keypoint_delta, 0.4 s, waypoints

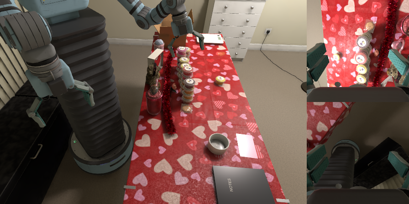R -237 387 354, 0 100 0, -77 0 -64, 120. L 157 447 784, 30 94 -15, -95 30 -3, 120. Camera 773, 0 70 72, 100 0 0

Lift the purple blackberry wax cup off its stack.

R500593501 L500594501500499499500499499
